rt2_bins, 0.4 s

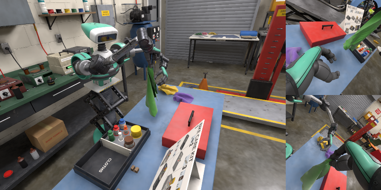R 579 -100 378, -3 14 -99, -17 97 14, 0, tips 15 41 125, 24 48 125, 7 50 126, -10 43 56, -22 42 51. L 512 76 183, -34 -75 -56, -94 27 21, 34, tips 15 -22 124, 24 -72 125, 7 -71 125, -10 -41 65, -21 -39 59. Base. Camera 1036 -825 663, -51 70 -49, 82 57 -5

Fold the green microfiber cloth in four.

0 119 128 126 128 128 128 255 128 128 128 128 128 128 128 128 128 128 128 128 128 128 128 128 128 128 128 128 128 164 128 128 128 128 128 128 128 128 128 128 128 128 128 128 128 128 128 128
